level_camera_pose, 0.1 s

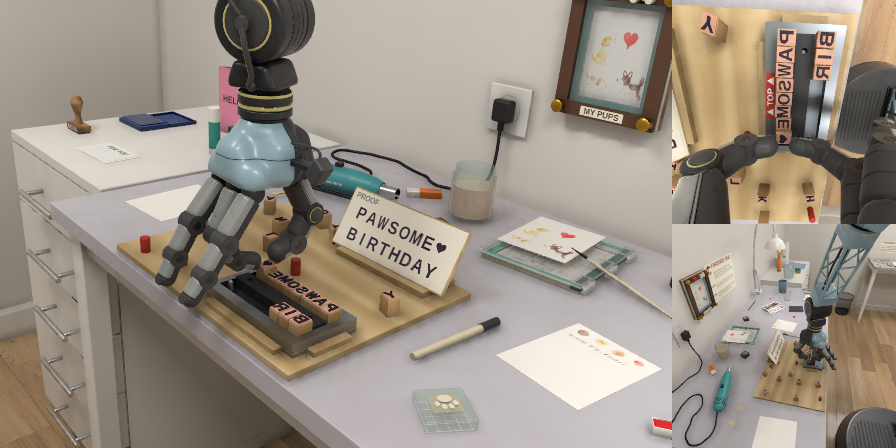R -67 352 727, 1 100 0, -75 1 -66, 12, tips 0 -19 158, 30 116 165, 0 16 160, -30 111 167. Base. Camera 399, 2 38 92, 100 -5 0
R483588432501600500425501434012t500500500i500500500m500500500r500500500 B500500500

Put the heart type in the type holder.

R484589432501600500425501434000t500502499i500502498m500497498
